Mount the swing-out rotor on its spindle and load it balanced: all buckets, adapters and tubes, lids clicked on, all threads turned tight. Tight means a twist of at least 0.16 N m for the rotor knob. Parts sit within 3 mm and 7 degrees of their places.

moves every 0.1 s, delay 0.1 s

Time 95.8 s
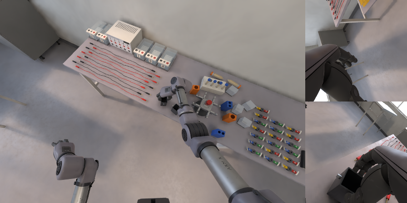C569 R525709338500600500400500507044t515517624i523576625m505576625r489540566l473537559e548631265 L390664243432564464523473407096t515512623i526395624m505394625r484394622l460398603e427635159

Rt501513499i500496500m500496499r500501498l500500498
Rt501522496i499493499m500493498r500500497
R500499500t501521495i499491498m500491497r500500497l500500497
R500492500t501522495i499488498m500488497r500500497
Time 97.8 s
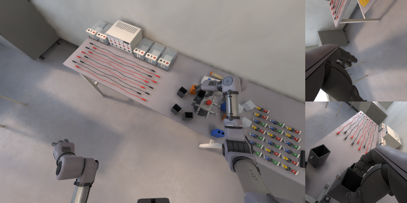C569 R586681335500600500413500549040t515519624i523575625m505575625r488543555l472540551e591637248 L390664243432564464523473407096t515512623i526395624m505394625r484394622l460398603e426635159

hold
hold
hold
R500504500
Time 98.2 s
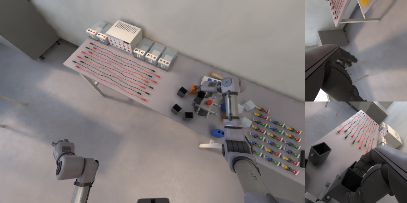C569 R586684335500600500413500549040t515519624i523575625m505575625r488543555l472540551e591637248 L390664243432564464523473407096t515512623i526395624m505394625r484394622l460398603e426635159

R500509500499499500500
R500513500
R500516501
R500525501
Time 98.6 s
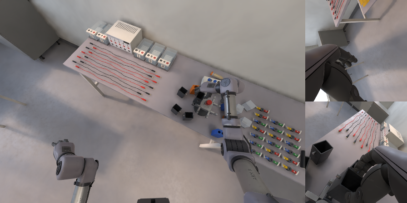C569 R586688335500600499412500548040t515519624i523575625m505575625r488543555l472540551e590637249 L390664243432564464523473407096t515512623i526395624m505394625r484394622l460398603e427635159

R499531500
R499528500
R500522500
R500516500
